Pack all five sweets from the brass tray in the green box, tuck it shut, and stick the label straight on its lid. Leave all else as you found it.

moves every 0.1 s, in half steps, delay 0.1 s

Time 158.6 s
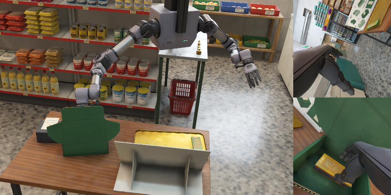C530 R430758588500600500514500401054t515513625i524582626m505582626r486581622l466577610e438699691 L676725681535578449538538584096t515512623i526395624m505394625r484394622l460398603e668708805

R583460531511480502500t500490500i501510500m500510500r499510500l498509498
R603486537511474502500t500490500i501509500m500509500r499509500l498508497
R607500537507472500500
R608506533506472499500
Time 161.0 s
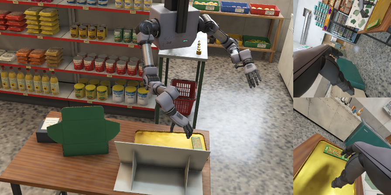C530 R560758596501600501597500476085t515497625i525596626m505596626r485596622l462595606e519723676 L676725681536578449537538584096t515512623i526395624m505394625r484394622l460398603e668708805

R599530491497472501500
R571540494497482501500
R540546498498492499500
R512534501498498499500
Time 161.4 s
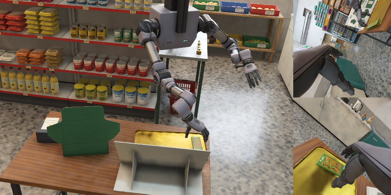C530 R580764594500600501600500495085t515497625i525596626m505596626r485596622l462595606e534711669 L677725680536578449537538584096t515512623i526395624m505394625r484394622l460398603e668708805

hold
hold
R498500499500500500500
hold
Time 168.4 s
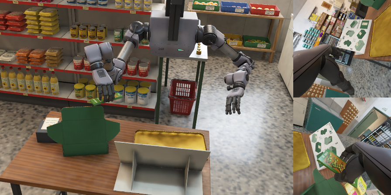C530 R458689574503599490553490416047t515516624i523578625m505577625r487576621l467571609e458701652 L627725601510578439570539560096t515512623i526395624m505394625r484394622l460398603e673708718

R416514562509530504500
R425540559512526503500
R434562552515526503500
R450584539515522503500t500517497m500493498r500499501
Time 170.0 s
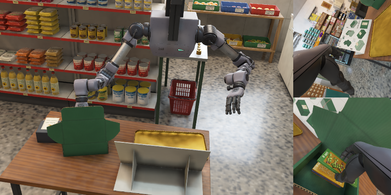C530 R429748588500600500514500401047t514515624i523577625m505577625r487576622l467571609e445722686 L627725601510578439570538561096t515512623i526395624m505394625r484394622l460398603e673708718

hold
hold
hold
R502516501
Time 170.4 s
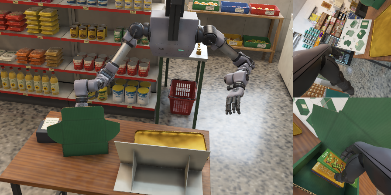C530 R429748587500600500514500401047t515515624i523577625m505577625r487576622l467571609e445722686 L627725601510578439570538561096t515512623i526395624m505394625r484394622l460398603e673708718

R502536501
R502554501
R500560500
R500554500
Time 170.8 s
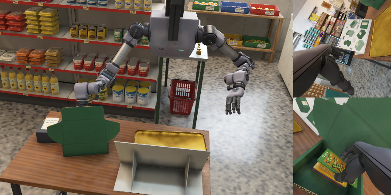C530 R429754588500600500514500401047t515515624i523577625m505577625r487576622l467571609e447724687 L627725601510578439570538561096t515512623i526395624m505394625r484394622l460398603e673708718

R500542500
R500526500
R500518500
hold
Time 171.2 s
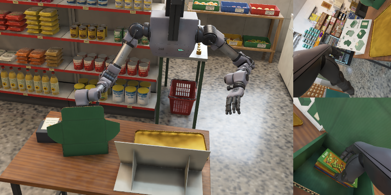C530 R429764588500600500515500401047t515515624i523577625m505577625r487576622l467571609e449726687 L627725601510578439570538561096t515512623i526395624m505394625r484394622l460398603e673708718

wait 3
R498500499t501513498i500493499m500495499r500499500
Rt500504500i500498500m500498500
R498498499t500499500i500501500m500501500r500501500
R500494500l500501500
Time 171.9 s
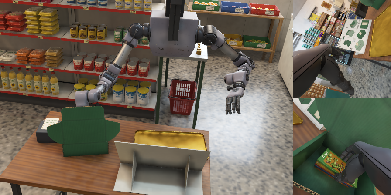C530 R429765587500600500514500401048t515515624i523578626m505577625r487576622l467571609e450726687 L627725601510578439570538561096t515512623i526395624m505394625r484394622l460398603e673708718

R500476500i500501500m500501500r500501500l500502500
R500454500t500499500i500501500m500501500r500502500
R498426499t500497500i500504500m500504500r499506500l498507500
R496412499501504498500t500494500i501507500m500508500r499509500l497513500
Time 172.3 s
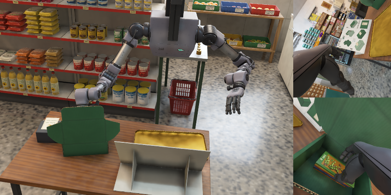C530 R429760587500600500514500401050t515514624i523579626m505579625r486577622l467573609e448725687 L627725601510578439570538561096t515512623i526395624m505394625r484394622l460398603e673708718

R487416501507518497500t500491500i501509500m500510500r499511500l497515500
R482428502511534495500t500490500i501510500m500511500r499511500l497512498
R473430504509546494500t500489500i501510500m500511500r499510500l498509497
R465426506507550493500t500489500i501511500m500511500r499510500l498509497
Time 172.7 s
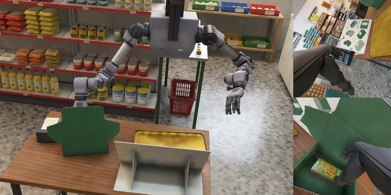C530 R427743588502600503502503400070t515504624i524589626m505590625r485590622l463589609e445721684 L627725601510578439570538561096t515512623i526395624m505394625r484394622l460398603e673708718

R455426506503552492500t500489499m500510500r499509500l498508496
R451432501501552491500t500491499i501509499m500509500r499508500l498507497
R451444494498552492500r499506500l499503498
R452454485494550491500
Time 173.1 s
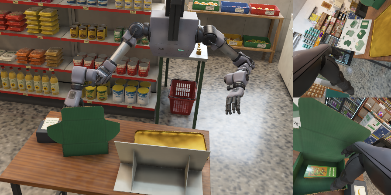C530 R419728589509599504466507406096t515490624i526602625m505604626r484603622l461600604e441716680 L627725601510578439570539561096t515512623i526395624m505394625r484394622l460398603e673708718

R452464475491550492500l500501500
R453470466487550494500l500500501
R460482455483548493500
R468492447478546493500l500501500
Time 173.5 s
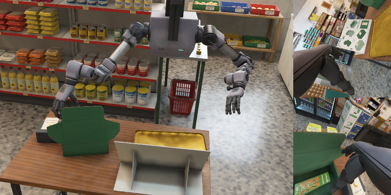C530 R409720584515599493434505425096t515488623i526606624m505606625r484606622l460602603e441711673 L627725601510578439570538561096t515512623i526395624m505394625r484394622l460398603e673708718

R473504446474542492500
R478514447472536488500
R483524453471526486500
R489524466476516486500
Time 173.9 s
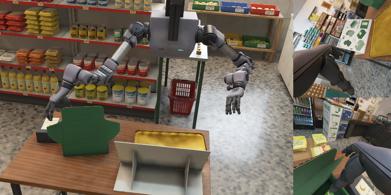C530 R402719572517594471415500448096t515488623i526606624m505606625r484606622l460602603e446709667 L627725601510578439570538561096t515512623i526395624m505394625r484394622l460398603e673708718

R495516482487508491500
hold
hold
hold
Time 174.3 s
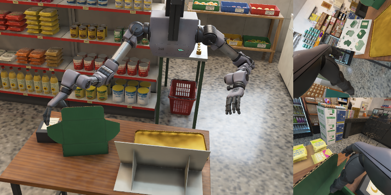C530 R401722567521589460411501454096t515488623i526606624m505606625r484606622l460603603e446710667 L627725601510578439570538561096t515512623i526395624m505394625r484394622l460398603e673708718

R500502500
hold
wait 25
Rm500495500r500499500
Rm500475496r502482501l501493503
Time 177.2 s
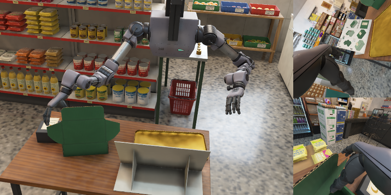C530 R401723567521589460411500454096t515488623i526606624m505606625r484606622l460603603e446710667 L627725601510578439570538561096t515512623i526395624m505394625r484394622l460398603e673708718

Ri500499500m500449478r504451489l507469506
Rm500448455r505439460l512442489
Rm500469460r503460449l511446459
Rr501486463l505471455
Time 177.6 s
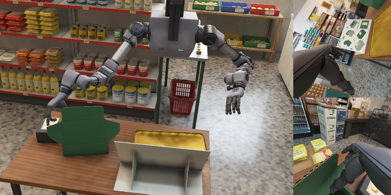C530 R401723567521589460411500454076t515488623i526605624m505553601r488554607l468566607e446710667 L627725601510578439570538561096t515512623i526395624m505394625r484394622l460398603e673708718

Rm500498493r500499483l501495474
Rm500499494l500501490
Rr500500496
Rl500501497
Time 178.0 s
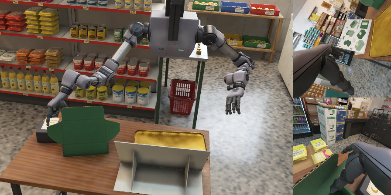C530 R401723567521589460411500454071t515488623i526605624m505544577r489540568l473537562e446710667 L627725601510578439570538561096t515512623i526395624m505394625r484394622l460398603e673708718

Rr500500499
hold
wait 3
R502524497499496502500
R504546493
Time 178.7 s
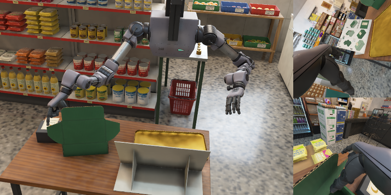C530 R401723567521589460411500454071t515488623i526605624m505543574r489540566l473538559e446710667 L627725601510578439570538561096t515512623i526395624m505394625r484394622l460398603e673708718

R509556494500506500500
R509546497500520500500
R507536497500530500500
R504524501498534499500
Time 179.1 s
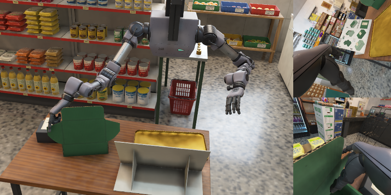C530 R402733566518589458408500461071t515488623i526605624m505543574r489540566l473538559e450713668 L627725601510578439570538561096t515512623i526395624m505394625r484394622l460398603e673708718

R502514508497536501500
R501508517497538501500
R503504521497540501500
R507504522496540499500
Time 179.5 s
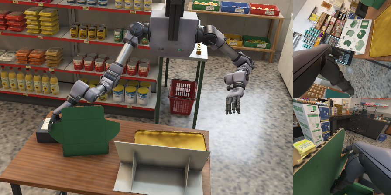C530 R402735568506588453401499486072t513487622i526605624m505543574r489540566l473538559e455716667 L627725601510578439570538561096t515512623i526395624m505394625r484394622l460398603e673708718

R513504520496540499500t503501501
R517504521496540499500
R522504522496536499500t504500500
R528504523496532499500t505498500i500498501
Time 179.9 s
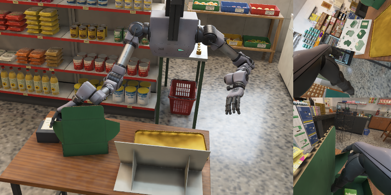C530 R404735572493587451401499513069t513490624i526605624m505543574r489540566l473538559e460718666 L627725601510578439570538561096t515512623i526395624m505394625r484394622l460398603e673708718

R534506525493522500500i500496501
R540506526492514502500t504497499i499494501
R542506528490502501500t503496499i499494502
R544504524490492501500i499494502
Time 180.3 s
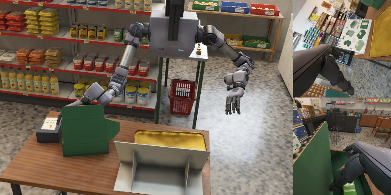C530 R410736577486584447403500526068t517489623i526601625m505543574r489540566l473538559e466723669 L627725601510578439570538561096t515512623i526395624m505394625r484394622l460398603e673708718

R543504521489484502500t499499500i499494502
R544506517489480502500t497501500i499494501
R545508508487476501500
R544510503486474500500
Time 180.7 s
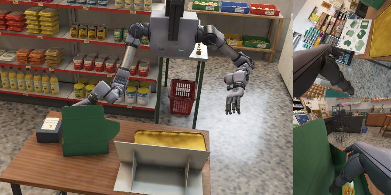C530 R419736581491579440401500514068t516487623i525596627m505543574r489540566l473538559e468730678 L627725601510578439570538561096t515512623i526395624m505394625r484394622l460398603e673708718

R540512498483470501500
R534514492484468499500i500496501
R528512483488464499500
R523512477493466500500
